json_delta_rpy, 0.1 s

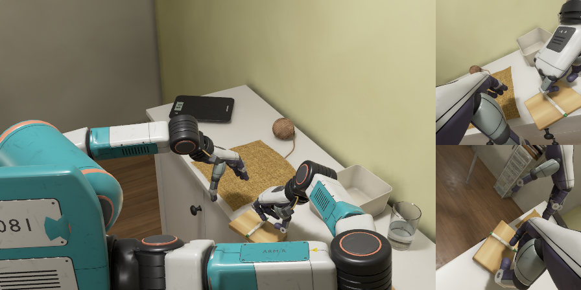R 381 -448 52, 0 -1 -100, 73 68 -1, 10, tips 17 27 104, 18 68 104, 6 36 85, -9 31 77, -18 32 69. L 468 -351 114, -12 -11 -99, -66 75 -1, 93, tips 15 10 122, 21 -103 119, 4 -105 123, -13 -106 119, -28 -102 98. Camera -577 -269 953, 83 -4 -56, -6 -100 -1

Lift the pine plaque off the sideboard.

{"right": {"position": {"x": 0.2, "y": -0.2, "z": -1.0}, "grip": 0.17}, "left": {"position": {"x": -5.4, "y": -8.5, "z": -16.7}, "rotation": {"roll": -0.1, "pitch": -0.1, "yaw": -1.0}}}
